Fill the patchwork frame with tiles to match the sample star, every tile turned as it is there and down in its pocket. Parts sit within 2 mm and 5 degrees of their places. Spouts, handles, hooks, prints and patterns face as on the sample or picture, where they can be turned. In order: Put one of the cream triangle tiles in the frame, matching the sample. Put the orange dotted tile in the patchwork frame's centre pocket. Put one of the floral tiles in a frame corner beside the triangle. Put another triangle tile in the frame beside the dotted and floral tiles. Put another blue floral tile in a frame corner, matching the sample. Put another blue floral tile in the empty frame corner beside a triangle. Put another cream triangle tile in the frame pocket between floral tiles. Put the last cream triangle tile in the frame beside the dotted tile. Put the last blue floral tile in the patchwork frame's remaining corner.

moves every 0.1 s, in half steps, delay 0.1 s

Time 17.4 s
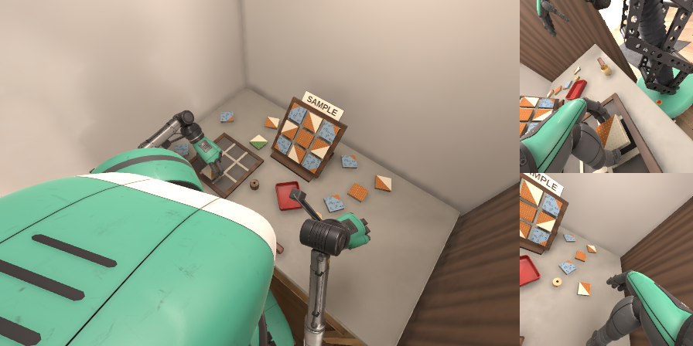C557 R546662305499600500587500550096t515488623i521606624m504606625r487607622l472604602e523670231 L449711389502600497424503565055t516490625i524420625m506419625r490457557l478458552e396649337

hold
Lt500490499r500499499l500500499
Lt500491499i500506499m500504499
Lt501492499i500505499l501500500
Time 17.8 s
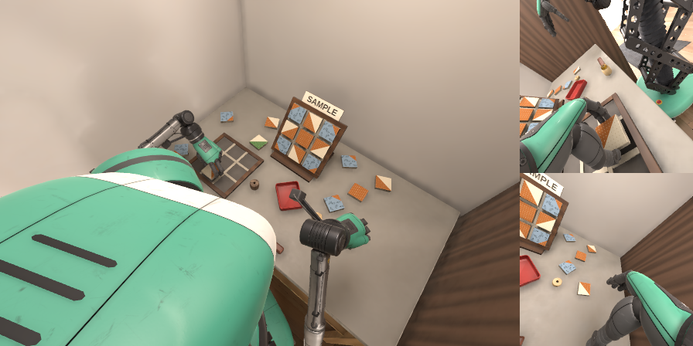C557 R546662305499600500587500550096t515488623i521606624m504606625r487607622l472604602e523670231 L449711389502600497424503565055t515489624i523420626m506419625r490457556l478458551e396649337

L500500500t501493500i500504500m500503500r500501501l501500501
L496506501500502502500m500502500
L494512500t500493500r500501502l500501502
L494518500
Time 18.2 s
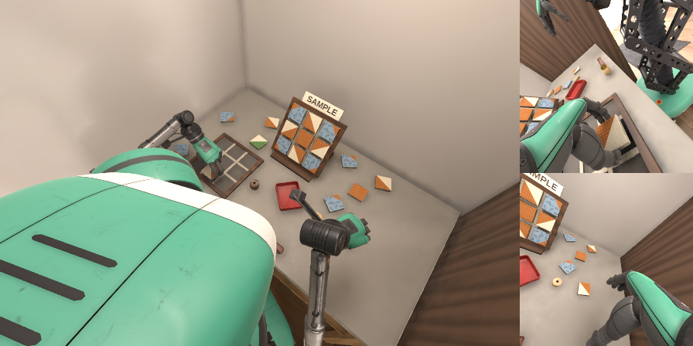C557 R546662305499600500587500550096t515488623i521606624m504606625r487607622l472604602e523670231 L449712389501600498424502565056t516490624i524420626m506419625r490458557l478459552e396649337

L498518500t500491499m500503499
L500514500i500505499l501500500
L500508500r500500499
L500504500t500492500
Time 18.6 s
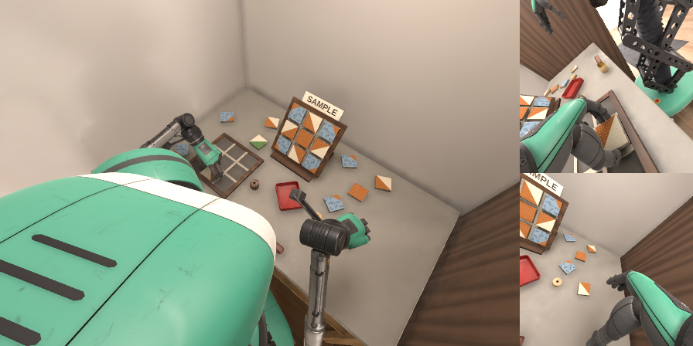C557 R546662305499600500587500550096t515488623i521606624m504606625r487607622l472604602e523670231 L448715389501600498424502565055t515489624i524420626m506419625r490458558l478459553e397650337

hold
hold
hold
Lt501491500m500504500
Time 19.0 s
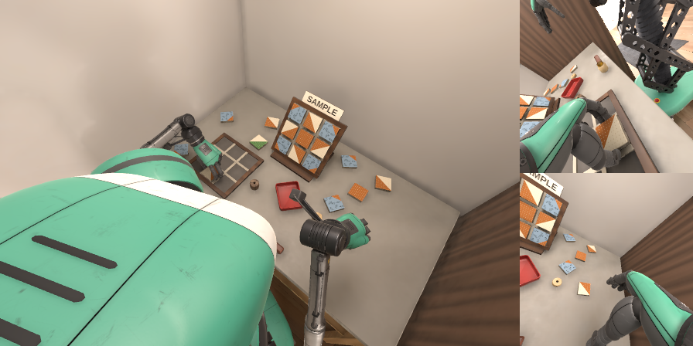C557 R546662305499600500587500550096t515488623i521606624m504606625r487607622l472604602e523670231 L448715389501600498424502565055t515489624i524420625m506419625r490458558l479459553e397650337

Ll500499499
Li499506500r499499499
L500502500498500500500t501491499
hold
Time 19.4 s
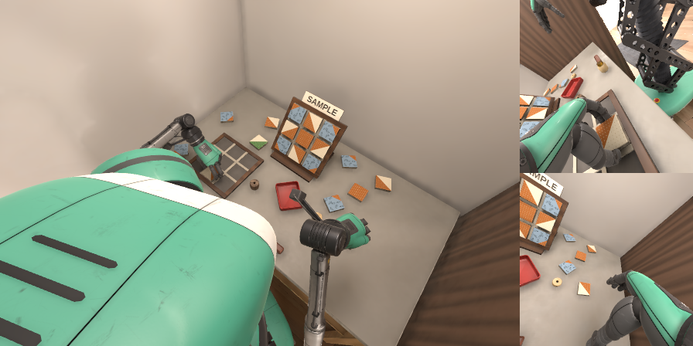C557 R546662305499600500587500550096t515488623i521606624m504606625r487607622l472604602e523670231 L448715389500600498424502565055t516489625i524420626m506419626r490457557l478458552e397650337

hold
L500500498501500498500t501493500i500504500
L501498498505498497500t500498500i500501500m500501500
Lt500501500i500499500m500499500
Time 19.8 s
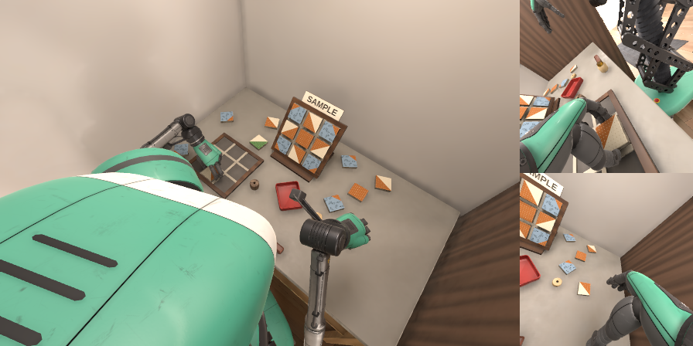C557 R546662305499600500587500550096t515488623i521606624m504606625r487607622l472604602e523670231 L448715389501600499424502565056t516490624i524419626m506419626r490457557l478458552e397650336

L500498500t500501500m500498500
L500496500t500501500i500498500m500498500
L500490500t500502500i500497500m500497500
L500480500498500500500t500505500i500493500m500494500r500501501l500501501
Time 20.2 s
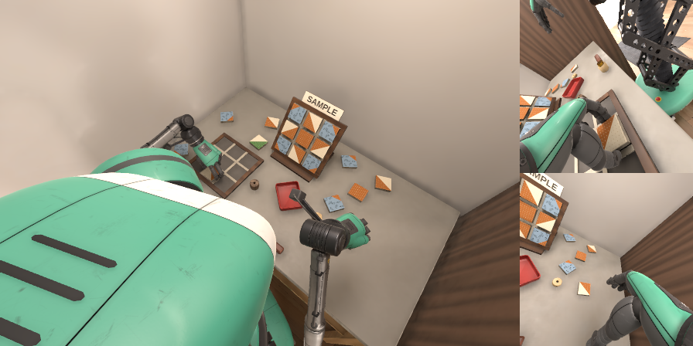C557 R546662305499600500587500550096t515488623i521606624m504606625r487607622l472604602e523670231 L448714389501600500424501565060t516492624i524417626m507417626r490457557l478458552e396650336

L504468499495500503500t500507500i500492500m500492500r500502503l500502503
L521456493495494503500t500505500r500501503l500501502
L544448485498486500500r501503504l501502503
L572454476500474500500r500501505l501501505e498506484
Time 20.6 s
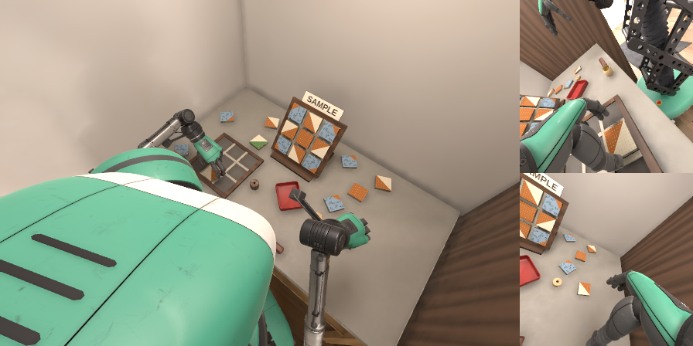C557 R546662305499600500587500550096t515488623i521606624m504606625r487607622l472604602e523670231 L453706388500600497421502561074t516498624i524409626m507409626r490460560l478460555e396649336

L595468468500464500500t499500500
L607482465500460500500r500499503
L609492465500460500500r500500502l500500501
L611498466500460500500
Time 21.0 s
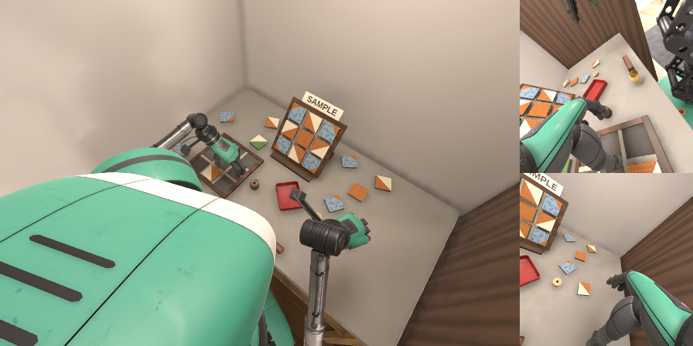C557 R546662305499600500587500550096t515488623i521606624m504606625r487607622l472604602e523670231 L473702381499600498407500538074t515498624i524409626m507409626r490460565l479461559e398653333

L611498466500460498500
L612498468501460498500
L614498471502460500500
L615498475500462500500
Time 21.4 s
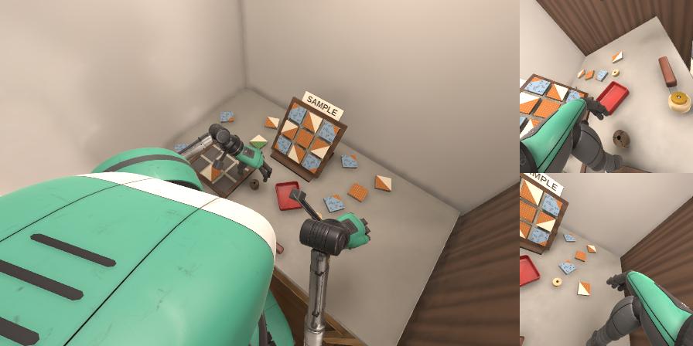C557 R546662305499600500587500550096t515488623i521606624m504606625r487607622l472604602e523670231 L497702375499600498401499510074t515498624i524409626m507409626r490460566l478461559e406660333

L616498477500462498500
L615500482501462498500e584544498
L615500484502462500500e595544493
L616498487502464500500e603538491
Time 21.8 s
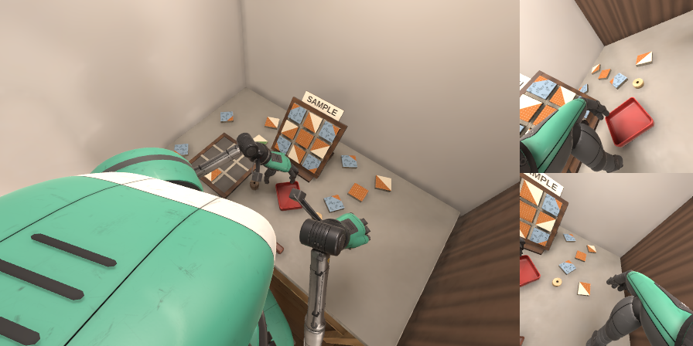C557 R546662305499600500587500550096t515488623i521606624m504606625r487607622l472604602e523670231 L520702371500600498401499483074t515498624i524409626m507409626r490460566l478461559e423668333

L617498489502464500500
L617500491502464500500
L616500494502464500500
L616498496500466500500
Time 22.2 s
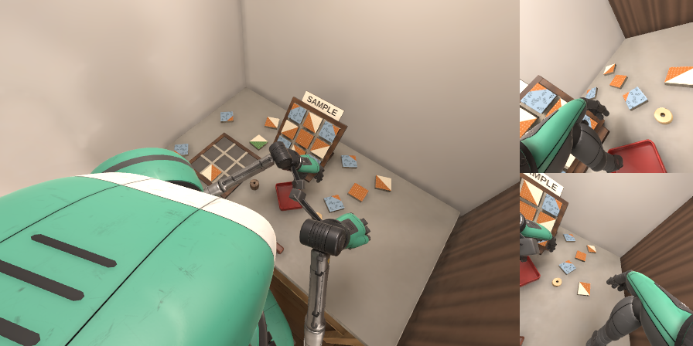C557 R546662305500600500587500550096t515488623i521606624m504606625r487607622l472604602e523670231 L544702369500600499409499458074t515498624i524409626m507409626r490460566l478461559e446673331

L619498497500466500500e610486510
L621500497502466500500e601468533
L617502498502466500500e599456541
L615504498502468500500e605444534
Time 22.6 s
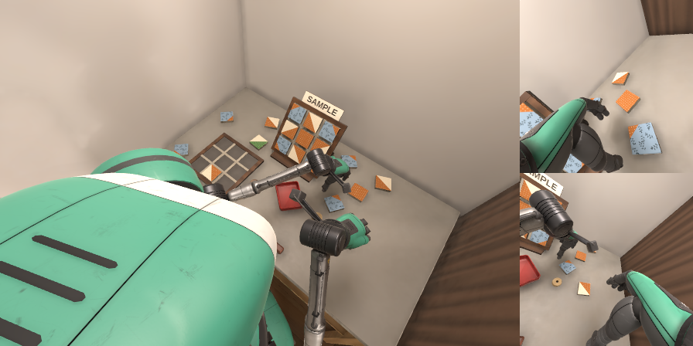C557 R546662305500600500587500550096t515488623i521606624m504606625r487607622l472604602e523670231 L569702368500600498422499437074t515498624i524409626m507409626r490460566l478461559e468667335

L611512499502468500500e609436524
L597524501502472500500e600434512
L575536502502478500500e583442496
L542536502502488500500
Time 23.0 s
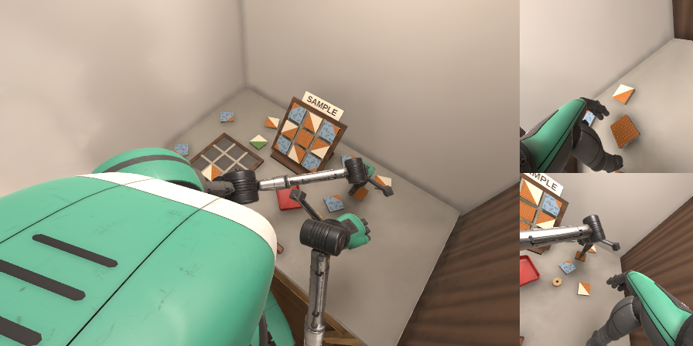C557 R547662305499600500587500550096t515488623i521606624m504606625r487607622l472604602e523670231 L589706368500600499436499423074t515498624i524409626m507409626r490460566l478461559e489654338

L517532502502494500500
L500520502
L499506502
hold
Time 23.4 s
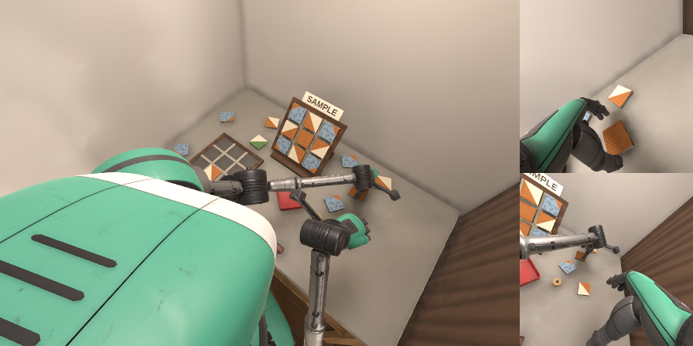C557 R546662305499600500587500550096t515488623i521606624m504606625r487607622l472604602e523670231 L591711368500600500438500421074t515498624i524409626m507409626r490460566l478461559e492652336

hold
hold
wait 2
L496514501
L495526503502500500500t500497500i500501500m500503500
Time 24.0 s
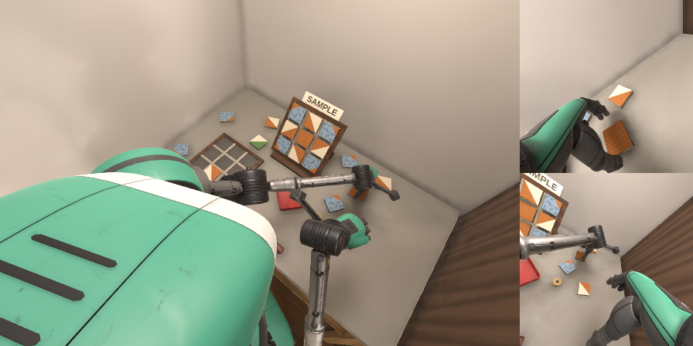C557 R546662305499600500587500550096t515488623i521606624m504606625r487607622l472604602e523670231 L591711368500600500438500421074t515498624i524409626m507409626r490460566l478461559e492652336

L496534501t500491500i500507500m500508500
L498532500t500499500i500499500m500500499
L500526500t501487500i499505500m500506499r500500499l501500499
L500516500t500498500i500501500m500503500r500499500l501500500
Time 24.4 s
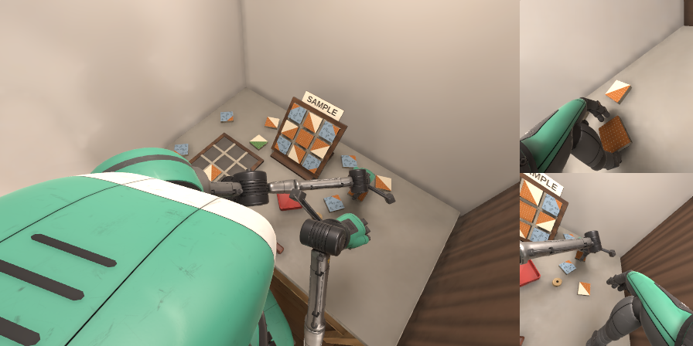C557 R546662305499600500587500550096t515488623i521606624m504606625r487607622l472604602e523670231 L590718369500600501438501421066t515493624i524411626m507412625r490460566l478461559e492652335

Lt500497500i500503500m500505501
Lt500502500i500503500m500500501r500500501
Lm500499500
Li500503500
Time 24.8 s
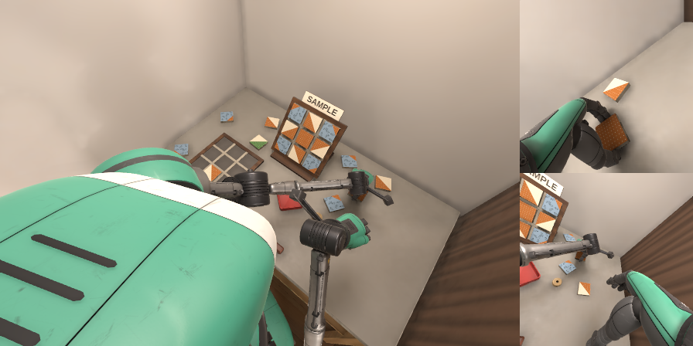C557 R546662305499600500587500550096t515488623i521606624m504606625r487607622l472604602e523670231 L590719368500600501438501421059t515489625i523416626m507416626r490460566l479461559e493652335

Lt500488499i500504500m500507499r500500499
Lt502470495i499513499m499516497r500500497l500499498
L500498500t503458488i498520497m499521494l501500497
L500484500t502466491i499517497m499518495r500500497l501500497
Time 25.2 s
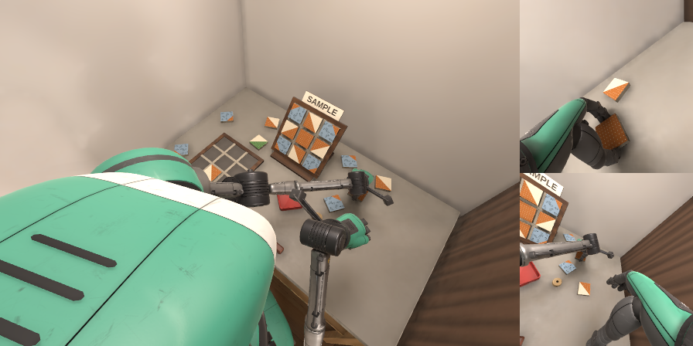C557 R546662305499600500587500550096t515488623i521606624m504606625r487607622l472604602e523670231 L590719368500600501438501421054t515486624i523418626m506418625r490460564l479461558e492652335

L496468499t502475495i500512499m500514497r500500497l501500498
L485444498500498500500t501483497i500508499m500509498r500500497l500500498
L468430498500492500500t500488499i500505500m500507499r500500497l500500498
L438430499500484500500t500492499i500503500m500505499r500500497l500500498e439530530
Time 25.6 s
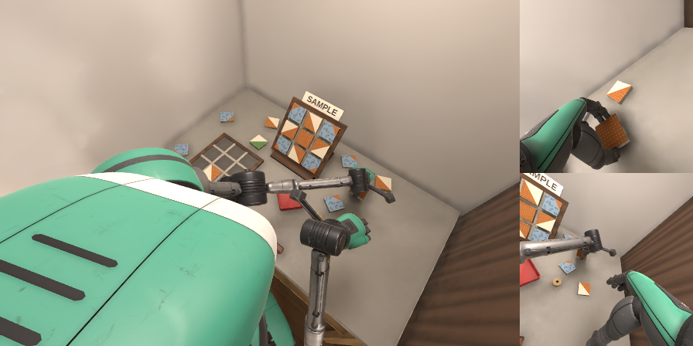C557 R547662305499600500587501550096t515488623i521606624m504606625r487607622l472604602e523670231 L589711368501600501439501421054t515487624i524418626m506418625r490460561l479461555e487655337

L408446496500478500500t500495500i500501500m500503500r500499497l500499498e423536531
L389470495498472500500t500496500m500502500e415538521
L386488496498470500500r500499499l500499499
L383500494499470502500t500491499i500504500m500505499r499498499l500499499
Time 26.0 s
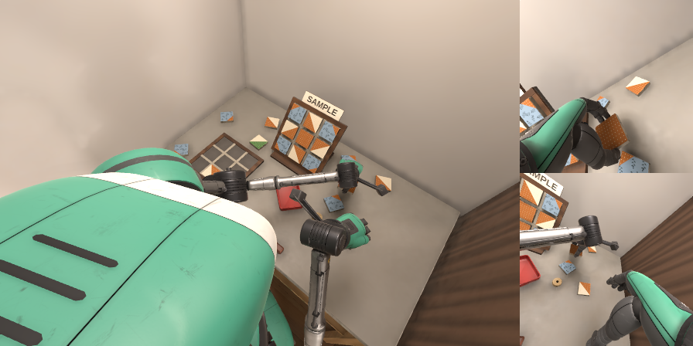C557 R546662305499600500587501550096t515488623i521606624m504606625r487607622l472604602e523670231 L570701368502600501453502411056t515488625i524417626m506417625r490459558l479460552e470663342

L383502494499468502500t500486498i499506499m500507498
L382502497499468502500t501485498i499507499m500508498l500499499
L380502499499468502500t501484498i499509499m500510498r500499499
L381504503499468502500t500486499i500507500m500508499e417510496
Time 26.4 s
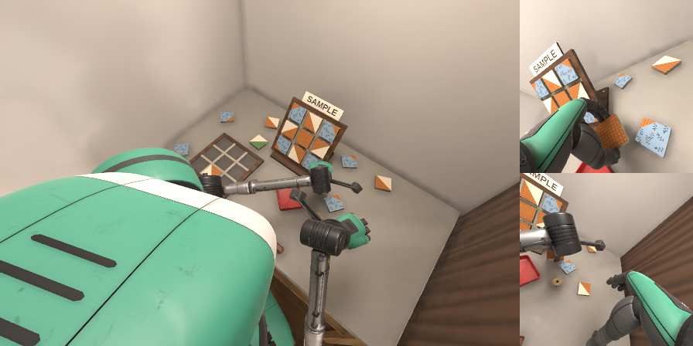C557 R546662305499600500587501550096t515488623i521606624m504606625r487607622l472604602e523670231 L546701367501600501474502404054t515487624i523418625m506418625r490458557l478459551e452668340

L382502507500466502500t500488499i500506500e419504496
L384502513500464502500t500489499i500505500m500506500e420500493
L385502516499464502500t500490499
L385502525499462502500t500491499i500504500m500505499
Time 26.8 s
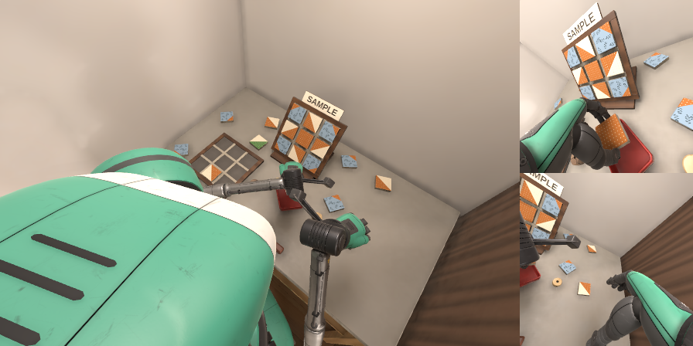C557 R546662305499600500587501550096t515488623i521606624m504606625r487607622l472604602e523670231 L521701368501600502498502400055t515488624i524418625m507418625r490457556l478458551e434669339

L386502532500462502500t501492499
L390502540500460502500i499503500
L392502547500460502500r500500501l501500501
L399502556500458502500t500491500i499504500e450486488
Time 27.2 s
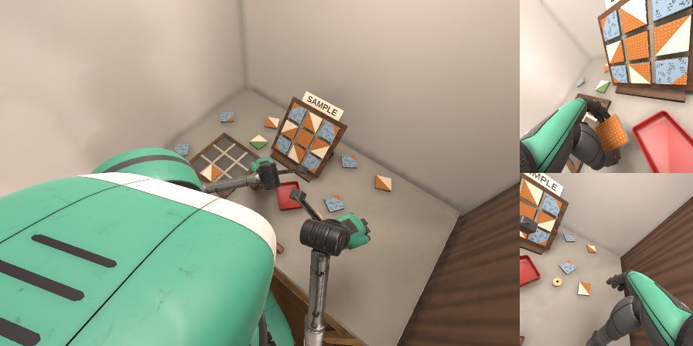C557 R546662305499600500587500550096t515488623i521606624m504606625r487607622l472604602e523670231 L498701375500600501525501403055t515488624i523418626m507418625r490457556l478458551e420666335

L402502563500458502500t500489499e461486491
L408502568500458502500i500505499m500506499r500500499l500500499e473490492
L410502570500460502500t500488499
L413508571500460502500
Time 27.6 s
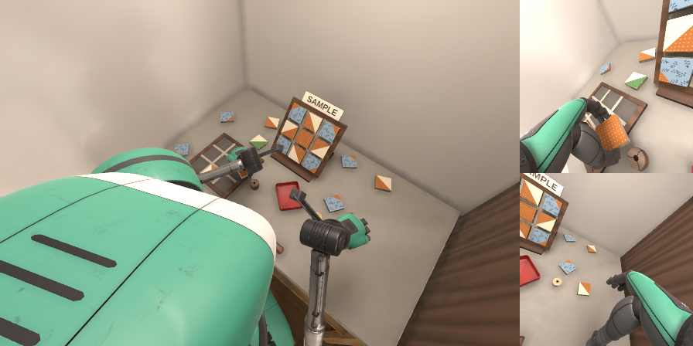C557 R546662305499600500587500550096t515488623i521606624m504606625r487607622l472604602e523670231 L478701388499600501552502415055t515488624i523418625m507418625r490457557l478458551e413664333

L416516568502460501500t500489499i500504500
L430530559502466501500t500490499m500505499
L449544544500476502500t500491499e500500500
L471544524500486500500
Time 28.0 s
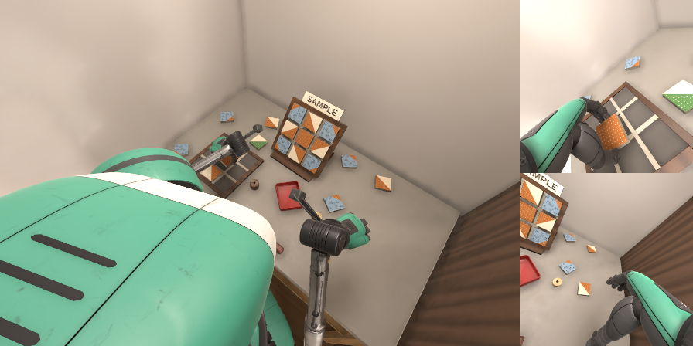C557 R546662305499600500587500550096t515488623i521606624m504606625r487607622l472604602e523670231 L462706401498600501572502431055t515488624i524418625m507418625r490457556l478458551e413664332

L490534509
L498518500
L500506500
hold
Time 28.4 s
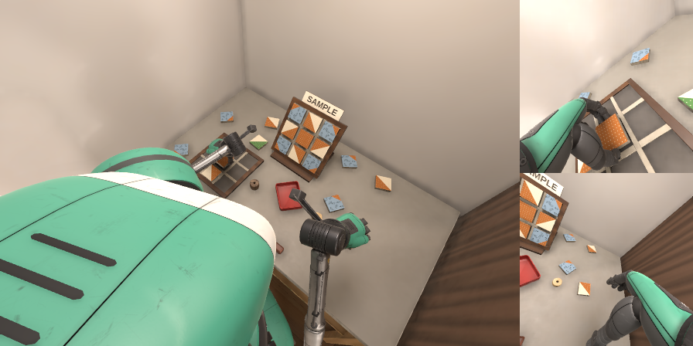C557 R546662305499600500587500550096t515488623i521606624m504606625r487607622l472604602e523670231 L459712403498600501575502434055t515488624i524418625m507418625r490457556l478458551e413665331

hold
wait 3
L501502498500498502500
L501506496499496504500
L499512496
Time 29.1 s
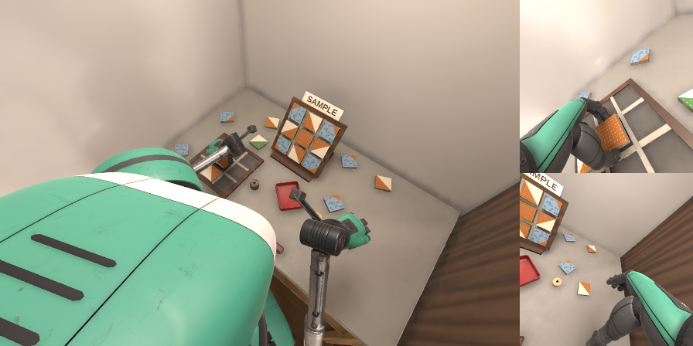C557 R546662305499600500587500550096t515488623i521606624m504606625r487607622l472604602e523670231 L460712403497600501575503434055t515488624i524418625m507418625r490457556l478458551e414665331

L498514499
L500512500
L500508500
L500504500
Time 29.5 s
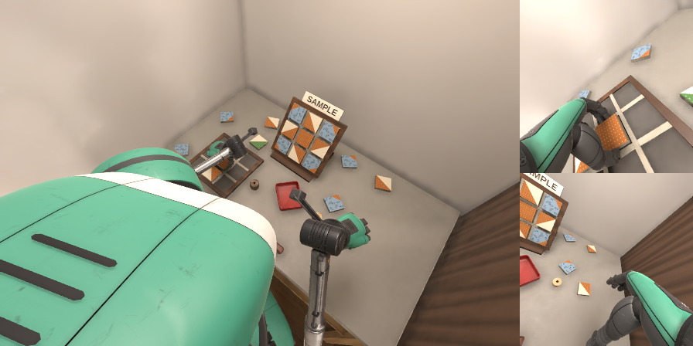C557 R546662305499600500587500550096t515488623i521606624m504606625r487607622l472604602e523670231 L459715403496600501576503435055t515488624i524418625m507418625r490457556l478458551e415665331

Lt501491500
hold
hold
L500500500498500499500t501495500i500502500m500502500
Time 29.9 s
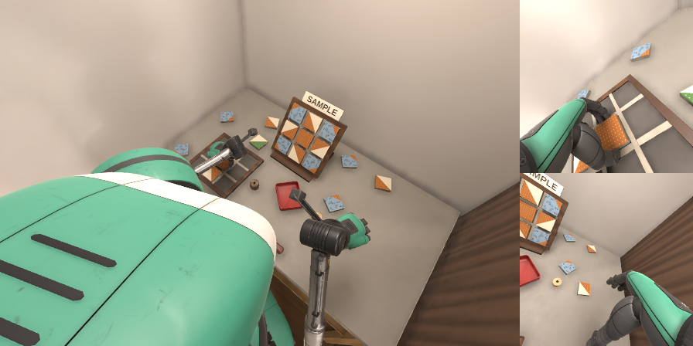C557 R546662305499600500587500550096t515488623i521606624m504606625r487607622l472604602e523670231 L459715403496600501576503435055t515488625i524418625m507418625r490457556l478458551e415665331

Lt500500499i500499500m500500501
Lt500501500m500499500
L500498500t500502500i500498500m500498500
L500494500t500502500i500498500m500498499
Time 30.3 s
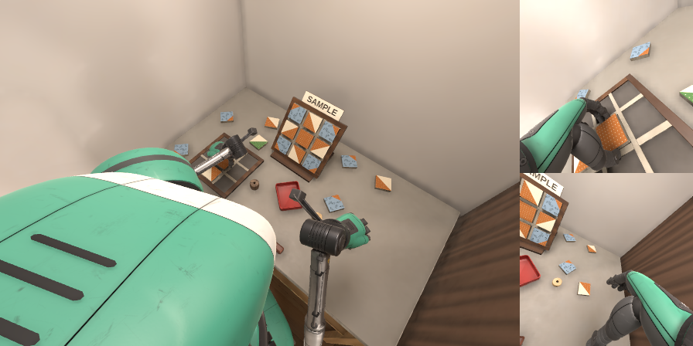C557 R546662305499600500587500550096t515488623i521606624m504606625r487607622l472604602e523670231 L459716403497600500576502435058t516490624i524417625m507417626r490457556l478458551e415665331

L500490500t500502500i500497500m500497500
L500480502t500507500i500493500m500493500r500501504l500501501
L500470508502504501500l500502505
L500468533502512500500r500503504l500501504
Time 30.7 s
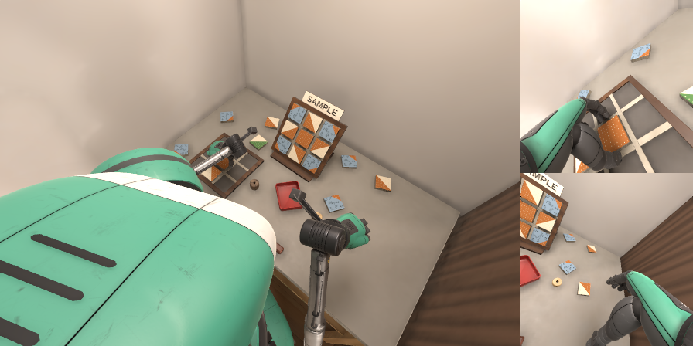C557 R546662305499600500587500550096t515488623i521606624m504606625r487607622l472604602e523670231 L459713403497600500576502435069t515495624i524411625m507411625r490458558l478459552e414665332

L499472560500520500500r500503504l500501503e491480539
L499478587498530500500l501502503
L499486605500536498500m499499500r500500502l501501503
L498494614500538498500r500500502
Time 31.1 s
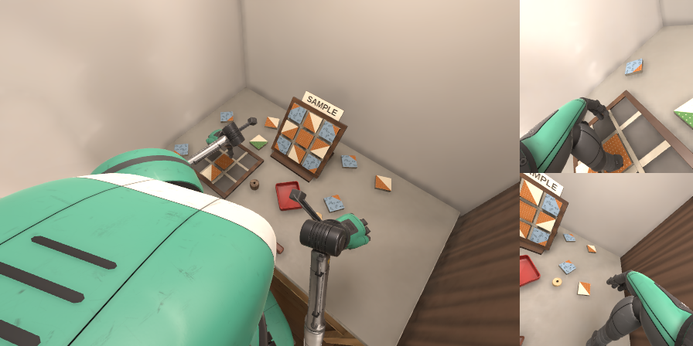C557 R546662305499600500587500550096t515488623i521606624m504606625r487607622l472604602e523670231 L459707417497600500563502423074t515498624i524409625m507409625r490461563l478462557e413660341

L498496614500538498500l500500502
L499498614501538498500r500499501e512464557
L499498614501538498500r500499501l500500501
L499500614501540498500r500499501
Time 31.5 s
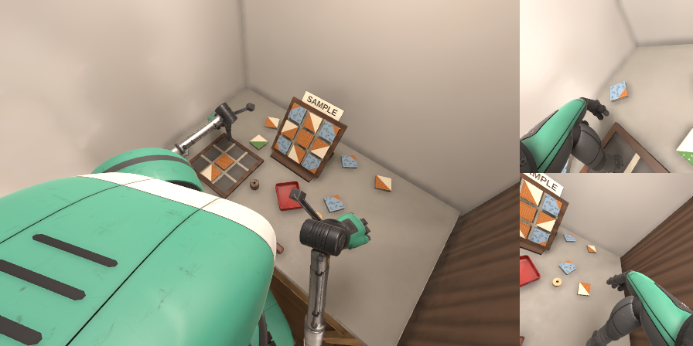C557 R546662305499600500587500550096t515488623i521606624m504606625r487607622l472604602e523670231 L459707441498600499540500408074t515498624i524409625m506408625r490461565l478462559e417653353

L499504612501538498500
L498508599501532498500
L498510581503526497500
L499514552504518499500
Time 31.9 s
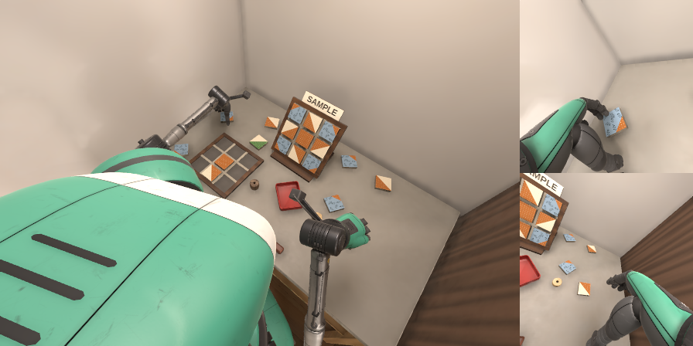C557 R546662305499600500587500550096t515488623i521606624m504606625r487607622l472604602e523670231 L459708463500600498516498401074t515498624i524409625m506408625r490460566l478461559e427646364

L499516527502510500500
L500512510
hold
hold
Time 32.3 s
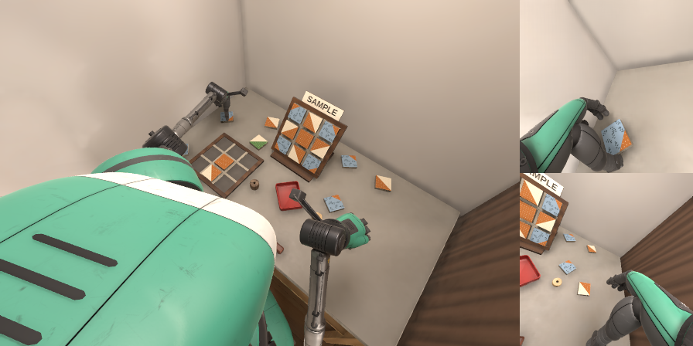C557 R546662305499600500587500550096t515488623i521606624m504606625r487607622l472604602e523670231 L459711468500600499509499400074t515498624i524409625m506408625r490460566l478461559e431645366

hold
hold
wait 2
L496512499502500501500
L489524499504500501500t500497500i500503500m500503500
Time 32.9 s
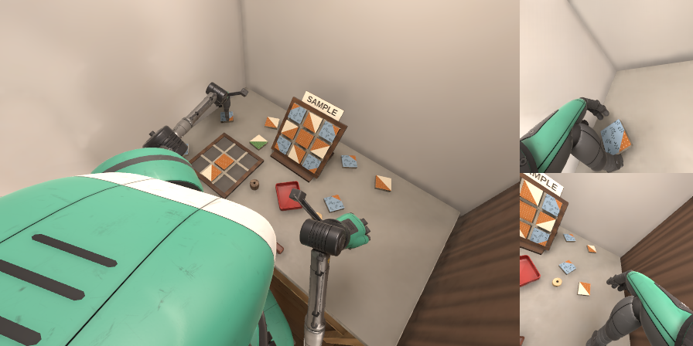C557 R546662305499600500587500550096t515488623i521606624m504606625r487607622l472604602e523670231 L458712468500600500510500400074t515498624i524409625m506408625r490460566l478461559e431645366

L491532498504500501500t500491500i500505500m500508500
L496530499t499495500i500505500m500510500
L498522500t499495500i500505500m500505500
L498512500t500496500i500505500m500503500
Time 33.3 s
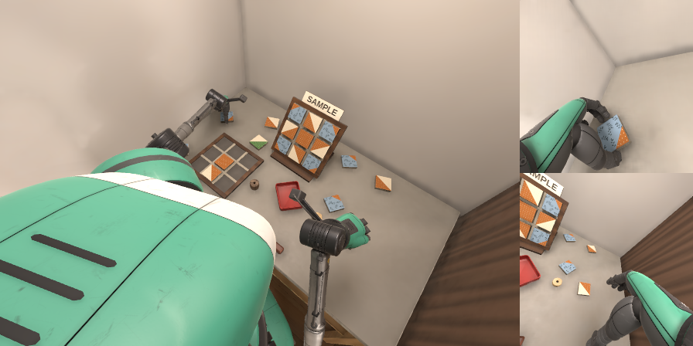C557 R546662305499600500587500550096t515488623i521606624m504606625r487607622l472604602e523670231 L457718468500600502510502400060t515491624i524415625m506417625r490460566l478461559e432647365

L500504500t500495500i500503500m500502500
Lt501478498i499510500m500511498r500500498l501499498
Lt503464492i498517498m500518495r500500497
Lt503465492i499517498m500518495r500500497l501500497
Lt502470493i499515498m500517496r500500497l500500497
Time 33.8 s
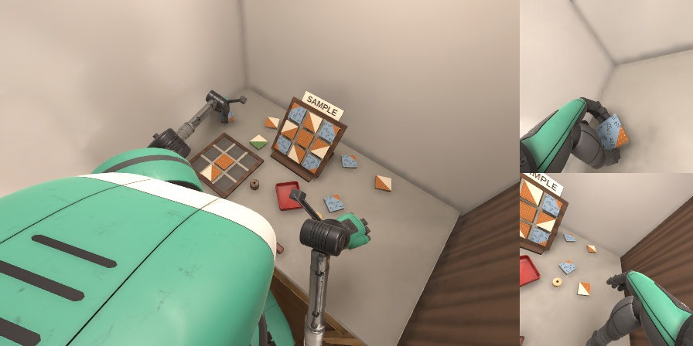C557 R546662305499600500587500550096t515488623i521606624m504606625r487607622l472604602e523670231 L457718468500600502509502400053t515487624i523418625m506419625r490460563l479461558e433647365

Lt501479497i499511499m500513498r500500497
Lt500487498i499507499m500509498r500500497l500499498
L500490500t500491499i500505500m500507499r500500497l501499498
L501476496500502500500t500493499i500504499m500506499l500499498
